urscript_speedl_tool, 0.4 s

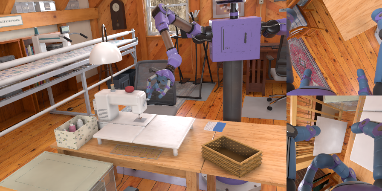R 23 508 1497, -54 65 -53, 68 71 19, 9, tips 0 -55 179, 63 0 179, 0 -26 114, -63 0 179. L 1013 299 1551, -8 91 -40, -98 1 22, 195, tips 0 110 179, 110 0 179, 0 -110 179, -110 0 179. Camera 856, -3 32 95, 100 9 0

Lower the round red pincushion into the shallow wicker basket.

speedl(in_tool([0.165, -0.035, -0.035, 0.10, 0.62, 0.37]), a=5) # right
rq_move(243) # right
set_thumb([0.000, 0.000, 0.000]) # right
set_index([0.000, 0.000, 0.000]) # right
set_middle([0.000, 0.000, 0.000]) # right
set_ring([0.000, 0.000, 0.000]) # right
speedl(in_tool([0.000, 0.000, 0.000, 0.00, 0.00, 0.00]), a=5) # left
rq_move(0) # left
set_thumb([0.000, 0.000, 0.000]) # left
set_index([0.000, 0.000, 0.000]) # left
set_middle([0.000, 0.000, 0.000]) # left
set_ring([0.000, 0.000, 0.000]) # left
